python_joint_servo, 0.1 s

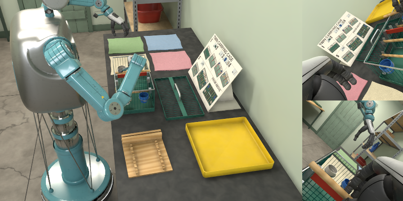R joints 35 28 -38 112 72 -65 -31, 412 -19 989, 7 34 -94, 18 92 35, 7, tips 15 36 124, 22 57 125, 4 57 125. L joints 66 84 -66 114 94 -46 -13, 446 340 1043, 7 -5 -100, -78 62 -8, 56, tips 15 -12 125, 21 -82 126, 4 -82 126. Torso joints 363. Base. Camera 26 -1385 1855, 27 75 -60, 94 -34 -1
right.servo_j([0.607, 0.489, -0.657, 1.961, 1.258, -1.132, -0.533])
right.gripper.move(0.007)
right.move_thumb(0.015, 0.036, 0.124)
right.move_index(0.022, 0.057, 0.125)
right.move_middle(0.004, 0.057, 0.125)
left.servo_j([1.159, 1.475, -1.157, 1.995, 1.644, -0.796, -0.228])
left.gripper.move(0.056)
left.move_thumb(0.015, -0.012, 0.125)
left.move_index(0.021, -0.082, 0.126)
left.move_middle(0.004, -0.082, 0.126)
torso.move(0.363)
base.move(0.000, 0.000, 0.000)

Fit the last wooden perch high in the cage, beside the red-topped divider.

right.servo_j([0.592, 0.459, -0.680, 1.923, 1.233, -1.097, -0.565])
right.gripper.move(0.000)
right.move_thumb(0.017, 0.053, 0.118)
right.move_index(0.021, 0.046, 0.121)
right.move_middle(0.004, 0.050, 0.122)
left.servo_j([1.159, 1.475, -1.157, 1.996, 1.645, -0.795, -0.228])
left.gripper.move(0.055)
